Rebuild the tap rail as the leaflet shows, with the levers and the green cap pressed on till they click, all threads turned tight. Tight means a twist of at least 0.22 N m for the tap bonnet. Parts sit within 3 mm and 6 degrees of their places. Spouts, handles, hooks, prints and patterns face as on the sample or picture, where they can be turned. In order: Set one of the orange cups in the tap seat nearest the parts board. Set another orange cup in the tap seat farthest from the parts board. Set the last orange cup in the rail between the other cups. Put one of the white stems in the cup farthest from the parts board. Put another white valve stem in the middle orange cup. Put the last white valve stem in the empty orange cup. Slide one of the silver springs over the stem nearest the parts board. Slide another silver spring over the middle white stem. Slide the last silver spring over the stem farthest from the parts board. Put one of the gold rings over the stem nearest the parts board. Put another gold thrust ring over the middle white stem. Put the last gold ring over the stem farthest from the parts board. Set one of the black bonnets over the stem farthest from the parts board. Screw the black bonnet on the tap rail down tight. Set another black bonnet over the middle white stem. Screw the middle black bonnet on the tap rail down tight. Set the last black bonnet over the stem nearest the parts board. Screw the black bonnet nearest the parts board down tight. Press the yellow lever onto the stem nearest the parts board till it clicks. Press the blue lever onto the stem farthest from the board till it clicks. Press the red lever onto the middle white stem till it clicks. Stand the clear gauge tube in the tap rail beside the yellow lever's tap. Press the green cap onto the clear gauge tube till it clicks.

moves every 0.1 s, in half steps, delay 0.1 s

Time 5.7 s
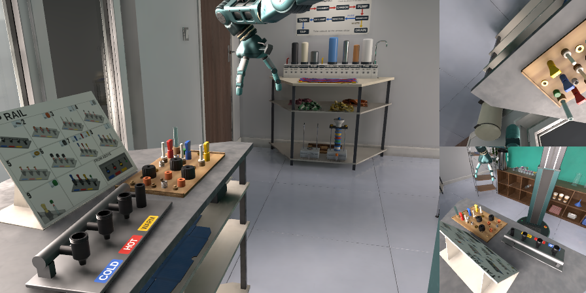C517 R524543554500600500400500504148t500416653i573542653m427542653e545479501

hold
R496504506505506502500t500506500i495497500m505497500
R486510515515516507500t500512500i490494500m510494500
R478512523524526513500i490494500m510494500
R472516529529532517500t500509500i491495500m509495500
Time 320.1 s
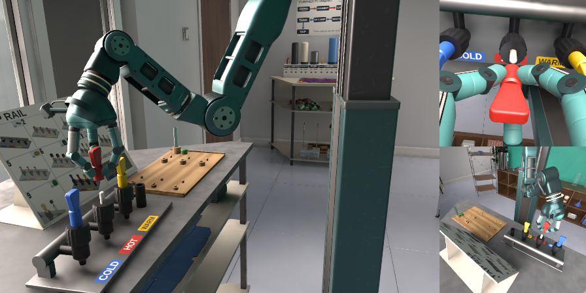C517 R435565431500600500561500579013t500484651i511507651m488507651e496546465

R501506502498498501500i464476465m535477467
R502518504496496502500i464476465m535476467
R502526504496498502500i464476465m535476467
R500528504i465476465m535476467
R499524503i465476465m535476467
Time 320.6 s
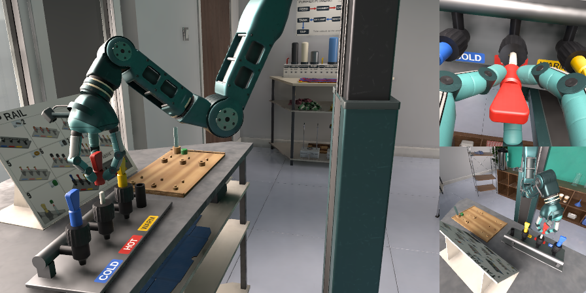C517 R435569432499600498560502580012t500484651i511507651m488507651e499547467

R500518500i465476465m535476467
R500512500i465476465m535476467
R500510500i465476465m535476467
R500508500i465476465m535476467
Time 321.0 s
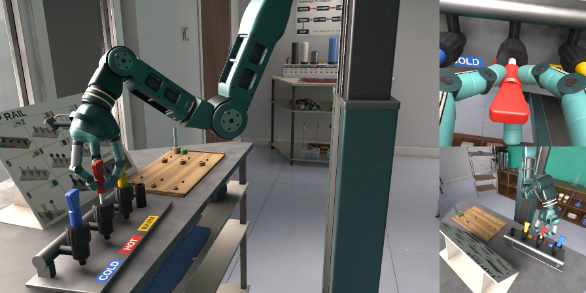C517 R435573432499600498560502580013t500484651i511507651m488507651e500548467

Ri465476465m535476467
Ri465476465m535476467
Ri465476465m534476467
Ri465476465m534476467
R500504500i465476465m534476467
R500512500i465476465m534476467
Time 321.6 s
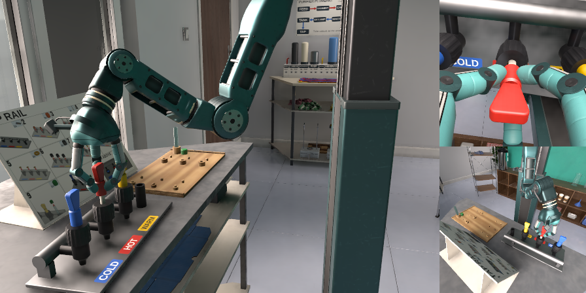C517 R435574432499600498560502580013t500484651i511507651m488507651e501548468

R500518500i465476465m534476467
R500518500t500533476i465476465m534476467
R500518500i465476466m534476468
R500518500i465476466m534476468
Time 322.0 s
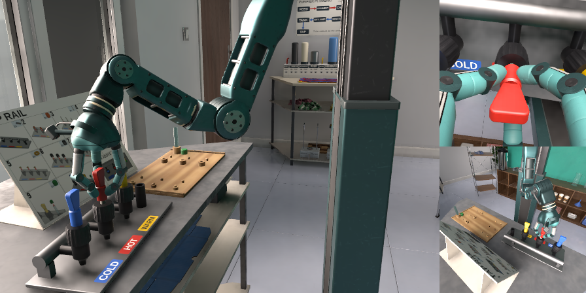C517 R435577432499600498560502580013t500484651i511507651m488507651e502549468

R500516500i465476466m534476468
R500522500i465476466m534476468
R500528500i465476466m534476468
R500534500t500532479i462478464m537479466
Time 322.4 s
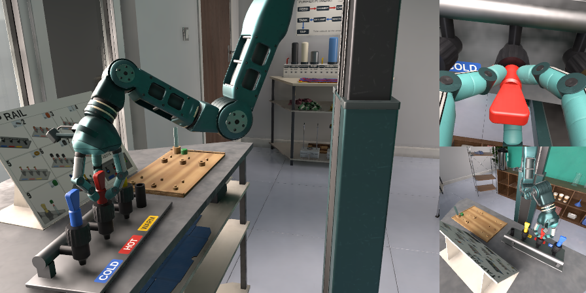C517 R435579432497600497560504580012t500484651i511507651m488507650e503549468

R500534500
R500534500
hold
hold
R498518501
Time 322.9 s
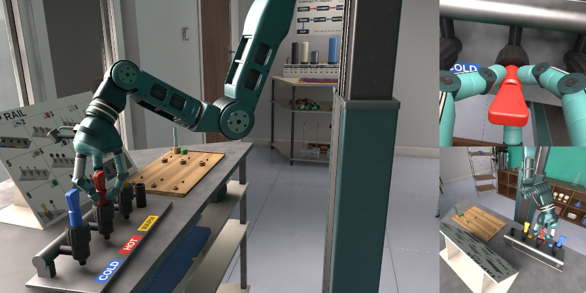C517 R435579432497600497560504580012t500484651i511506651m488507650e503549468

R498502501
R497498499
R500494500
R500494500
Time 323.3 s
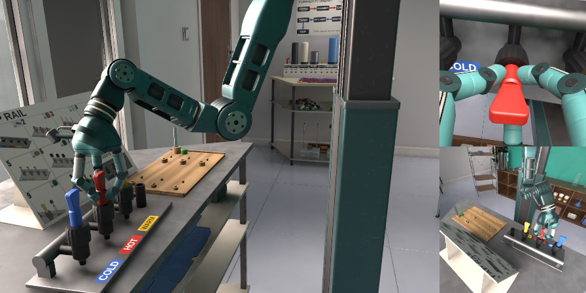C517 R435578432499600498560502580012t500484651i511506651m488507650e503549468

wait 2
R500498500
R500500500t500526485i470482475m530483476
Rt500509496i488493494m512493494
Rt500499500i500500501m500500501
Rt500499500i501500500m499500500
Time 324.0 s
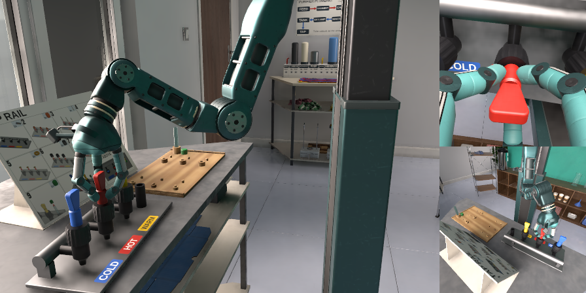C517 R435578432498600498560503580014t500483652i512507652m487507651e503549468

Rt500498499i501501499m499501499
Ri501501499m499501499
Rt500495499i506503499m495503499
Rt500490501i512507500m490506500
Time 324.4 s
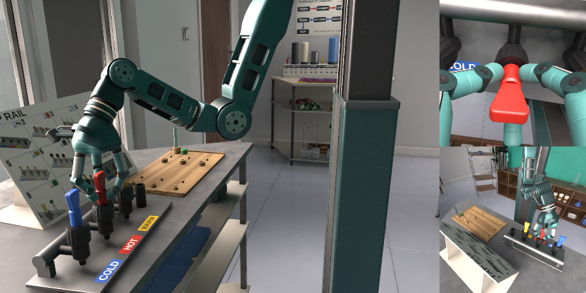C517 R435578432499600498560502580020t500480651i515508651m484509651e503549468

Rm490506501
Rt500495501i507504501m493504501
R500498500
R500478500m499500501
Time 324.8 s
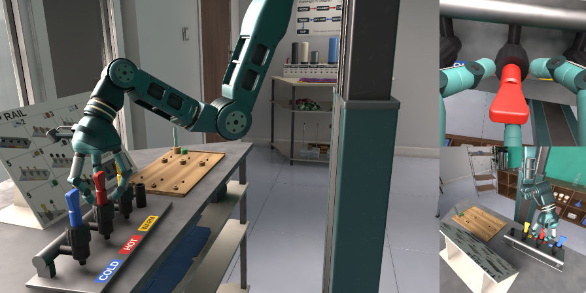C517 R435578432499600498560502580041t500471652i525514652m475514652e503549468

R498454501
R498428501
R496410505t500502500i498499500m502499500
R482416525t500504500i496498500m504497500
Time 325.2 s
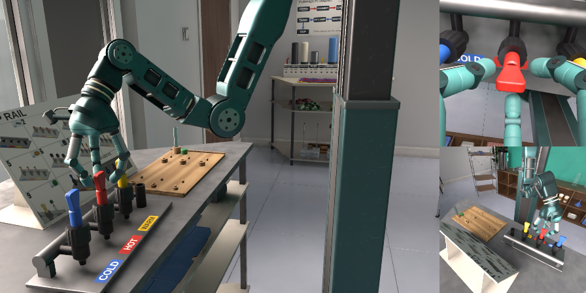C517 R435564432498600498560503580041t500472652i525514652m475514653e496546466

R468434551500504500500
R458466574501506497500t500504500i496498500m504497500
R454496588501504497500t500503499i496497498m505497498
R456512596500504500500t500514494i482490491m519489490
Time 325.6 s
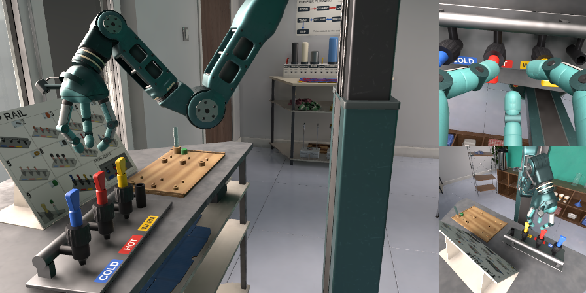C517 R426555447499600498563502578030t500477652i520512652m480512652e486542471

R458514597500506500500t500501500i498499499m503498499
R465514597502506499500t500510496i487493494m513493494
R470514597503504501500t500494504i508505505m491505505
R475514602501504502500
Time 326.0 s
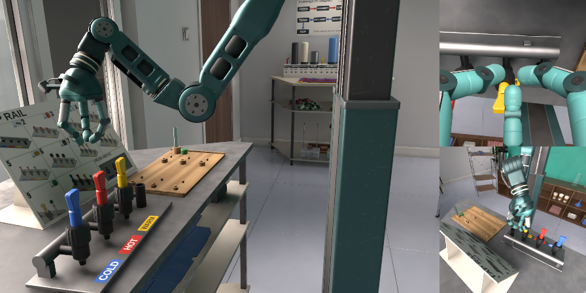C517 R418558469499600499565502576009t500485649i510506648m491505648e483540481

R479514602500506500500m490506505
R484514603500506500500t500497501
R491514602502504499500
R496514604503504501500
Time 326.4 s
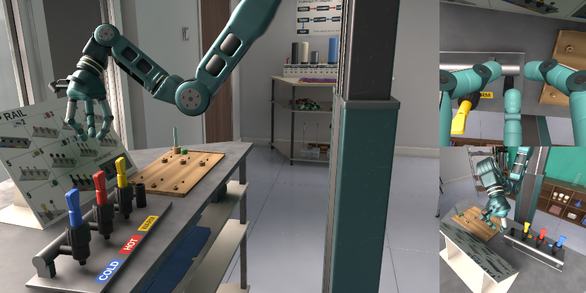C517 R415561491500600498568501573027t500478653i519511652m481511653e482538491

R500514604501506502500
R508514605500506500500
R511512603502506499500
R516512603
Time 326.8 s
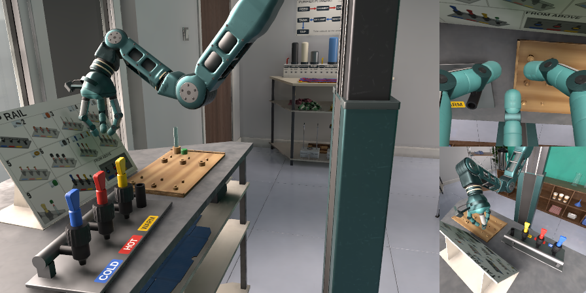C517 R416564514499600499571501570028t500478653i519511652m481511653e483536502

R519512601502504499500
R525514600500506500500
R530514600500506500500
R535512597502504499500
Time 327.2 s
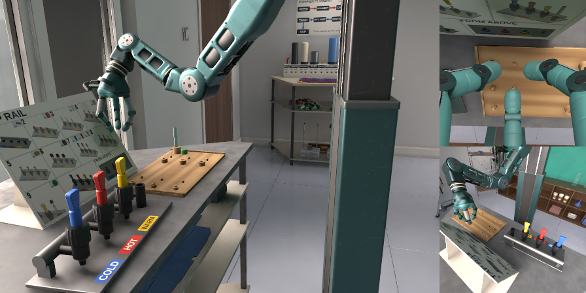C517 R421567537500600499574501567028t500478653i519511652m481511653e485533513

R539512595502504499500
R542512593503506501500
R549512592503506501500
R552512590502504499500
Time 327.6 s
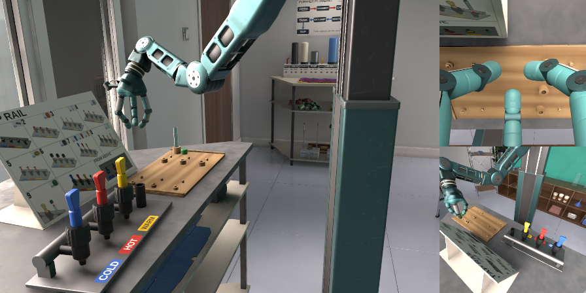C517 R431570557499600500577501564028t500478653i519511652m481511653e489529523

R556512588500504500500
R559512586500506500500
R564512582502506499500
R565510576502504499500
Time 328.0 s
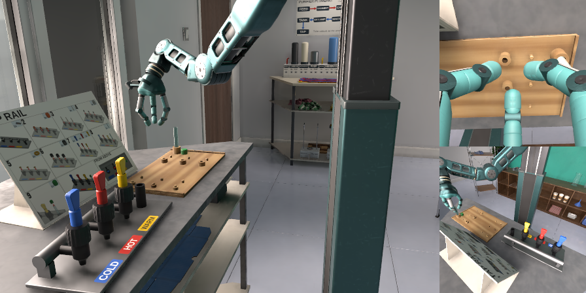C517 R444573576500600500579500561028t500478653i519511652m481511653e495525533

R566510569502504499500
R554508555502504499500
R538506539
R519504519500502500500
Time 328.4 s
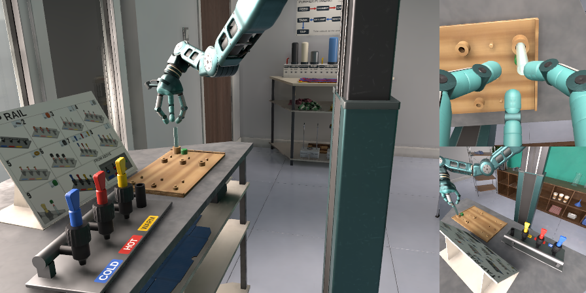C517 R456575589500600500580500560028t500478653i519511652m481511653e500520541

hold
hold
hold
hold
